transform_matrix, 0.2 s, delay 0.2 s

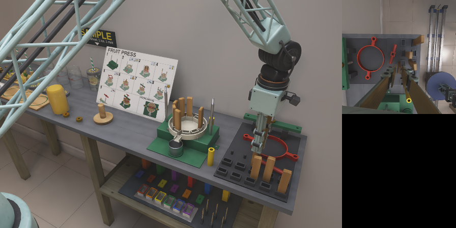R 713 -503 120, 0 0 -100, -99 13 0, 20. Camera -55 -586 737, 72 41 -56, 48 -88 -2
matrix: -0.126 -0.992 -0.004 0.713 -0.992 0.126 0.001 -0.503 -0.001 0.005 -1.000 0.120; gripper: 0.020

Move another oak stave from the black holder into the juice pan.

matrix: -0.125 -0.992 0.000 0.713 -0.992 0.125 -0.001 -0.503 0.001 0.000 -1.000 0.115
